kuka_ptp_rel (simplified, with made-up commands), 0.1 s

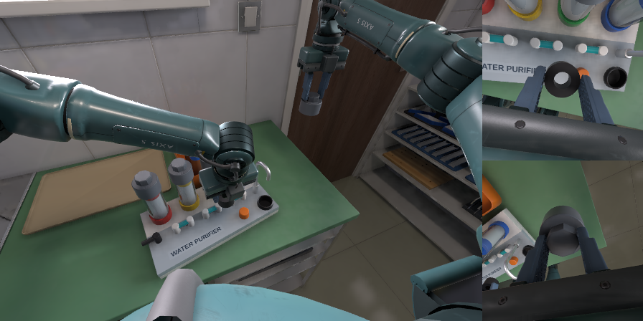R joints 101 36 -90 46 -88 101 -166, 602 -361 1099, 0 1 -100, -6 -100 -1, 36. L joints 105 -1 -112 98 -96 72 111, 420 -61 960, 31 5 -95, 19 -98 1, 42. Torso joints 428. Base. Camera 110 -21 1361, 71 -18 -68, -25 -97 0

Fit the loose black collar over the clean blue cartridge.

R: PTP_REL {A1 -0.02, A2 -0.05, A3 -0.01, A4 -0.12, A5 0.00, A6 -0.01, A7 -0.07}
R: GRIP(26.6)
L: PTP_REL {A1 1.24, A2 0.40, A3 2.01, A4 -2.40, A5 2.10, A6 0.97, A7 -5.63}
L: GRIP(36.2)
